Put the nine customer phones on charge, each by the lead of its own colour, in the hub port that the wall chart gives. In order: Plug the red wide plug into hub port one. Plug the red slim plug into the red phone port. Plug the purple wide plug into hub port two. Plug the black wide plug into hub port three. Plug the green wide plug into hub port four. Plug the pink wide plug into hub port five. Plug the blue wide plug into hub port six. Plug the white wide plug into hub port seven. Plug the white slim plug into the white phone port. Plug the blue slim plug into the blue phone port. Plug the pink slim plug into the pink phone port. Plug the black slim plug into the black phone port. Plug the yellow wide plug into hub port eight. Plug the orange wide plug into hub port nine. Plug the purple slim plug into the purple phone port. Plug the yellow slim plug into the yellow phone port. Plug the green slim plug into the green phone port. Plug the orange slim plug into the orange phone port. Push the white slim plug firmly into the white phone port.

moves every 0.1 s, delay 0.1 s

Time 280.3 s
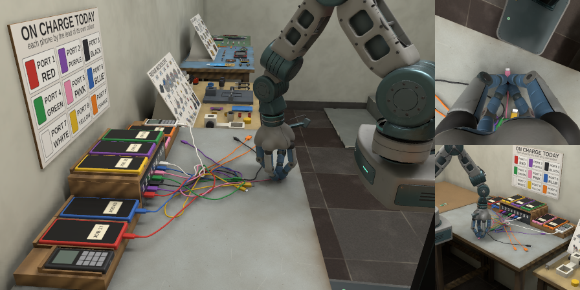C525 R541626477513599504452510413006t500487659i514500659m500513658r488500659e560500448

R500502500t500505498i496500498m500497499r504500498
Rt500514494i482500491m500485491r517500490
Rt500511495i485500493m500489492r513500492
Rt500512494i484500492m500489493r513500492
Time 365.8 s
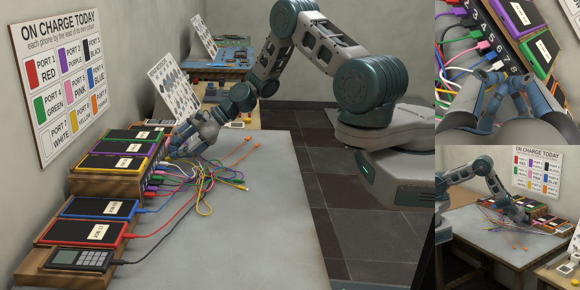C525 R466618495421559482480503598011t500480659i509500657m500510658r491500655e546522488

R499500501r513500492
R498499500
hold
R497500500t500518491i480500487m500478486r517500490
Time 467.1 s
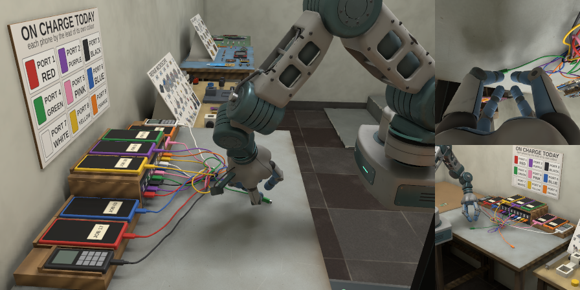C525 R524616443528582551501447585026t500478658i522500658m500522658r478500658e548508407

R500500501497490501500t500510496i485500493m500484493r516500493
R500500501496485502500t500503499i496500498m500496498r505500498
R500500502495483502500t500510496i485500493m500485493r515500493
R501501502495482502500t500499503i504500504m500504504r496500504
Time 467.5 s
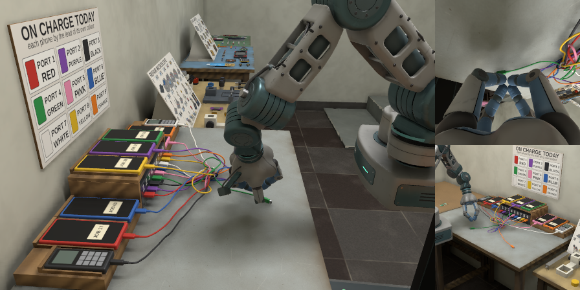C525 R524616443518584551488451586011t500483655i514500654m500514654r487500654e552506407

R500501502495482501500t500504498i495500498m500494498r505500498
R500500502494482501500t500497503i506500504m500505504r494500504e517490506
R500500502494482501500
R501500502494481500500
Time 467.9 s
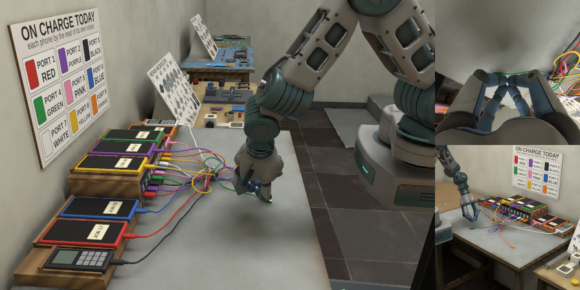C525 R523617444503589546466457584009t500485656i513500655m500513655r487500655e558501409

R499501503494481499500
R499501503494482499500i501500501
R500500503494482499500
R500500502495482499500
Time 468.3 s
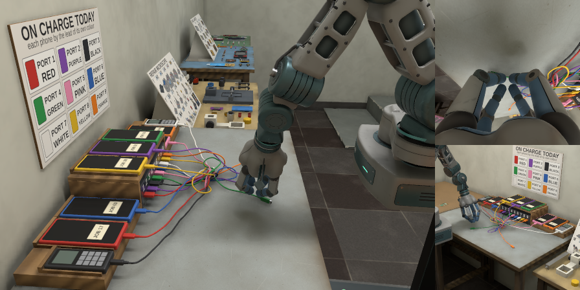C525 R523617445492592538443465574014t500483658i517500657m500516657r483500657e563496414

R499500503495482498500
R499501503495482497500
R499501503495482497500
R499501502495482497500
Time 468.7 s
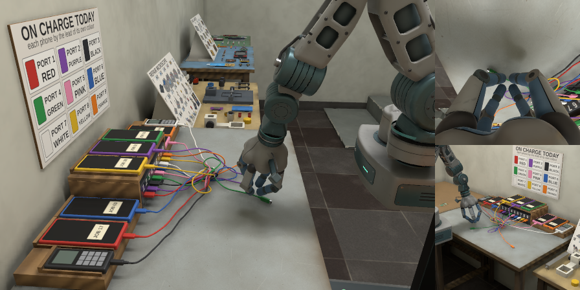C525 R523618445486595528423472558014t500483658i517500658m500517657r483500657e565493419

R500501502495482496500e503499512
R499500503495482496500
R499500503496481496500
R499501503496482496500
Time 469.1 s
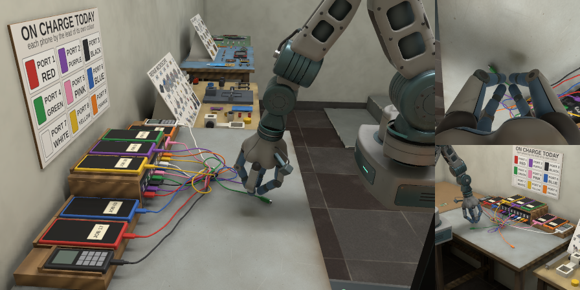C525 R522618446485597517409480536014t500483658i517500658m500517657r483500657e566492424

R498501503496482495500
R499501502497482495500
R498501502498482495500
R499501502498482495500
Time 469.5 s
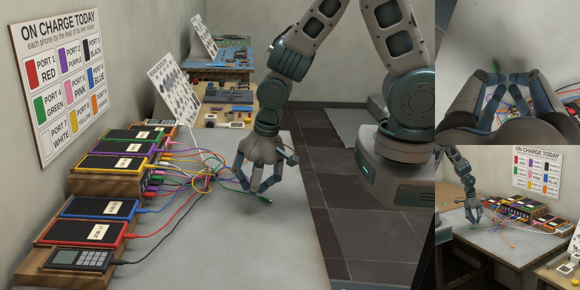C525 R522618447488599509401487511014t500483658i517500658m500517657r483500657e564491429

R499501502498483495500
R499501502498486496500
R499500502499489497500
hold
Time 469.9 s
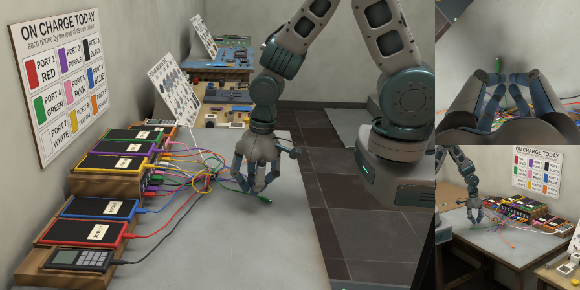C525 R521619448493600504401494488014t500483658i517500658m500517657r483500657e561492432

R500500500
R500500500500500500500
R500500500
R501501499e501503498
R504508495e499505497
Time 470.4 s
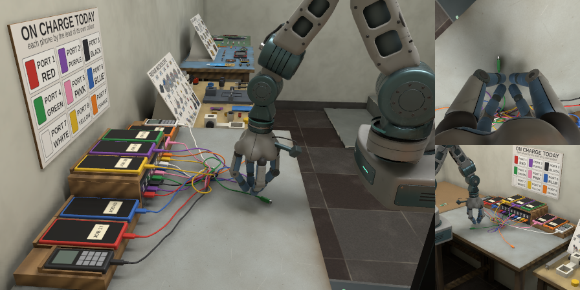C525 R521619448494600504401495485014t500483658i517500658m500517657r483500657e560492433

R506514492
R507513494500501499500
R506508499
R506504503
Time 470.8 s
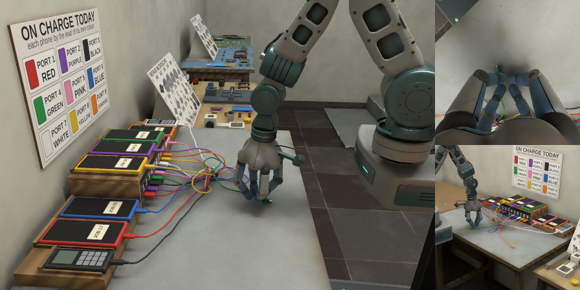C525 R524624445495600504401496485014t500483658i517500658m500517657r483500657e559494432

R506501506
R506500507
R505500507
R505500507
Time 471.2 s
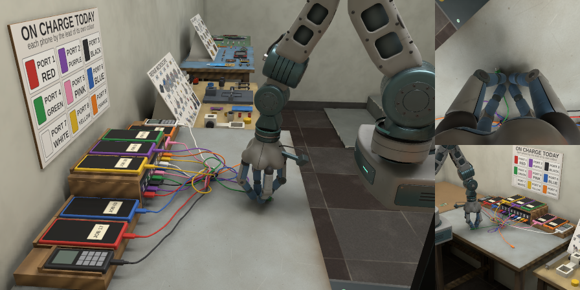C525 R526624448495600504401495485014t500483658i517500658m500517657r483500657e559494433

R505500507
R505500507
R504500506
R503500504
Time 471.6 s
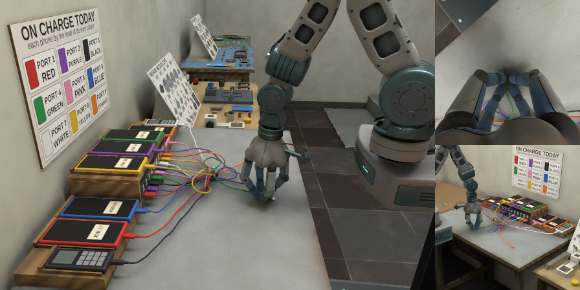C525 R528624451495600504401495485014t500483658i517500658m500517657r483500657e559494435

hold
hold
hold
R501500501500496500500e504500499
R501500503500492500500e506502499
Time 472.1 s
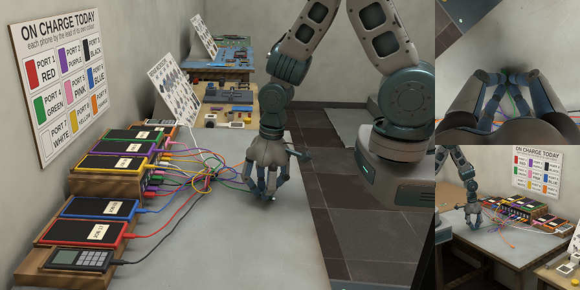C525 R529624451495600504401495485014t500483658i517500658m500517657r483500657e560494436

R502500503500490501500
R501500503500491501500
R501500503500495500500
hold
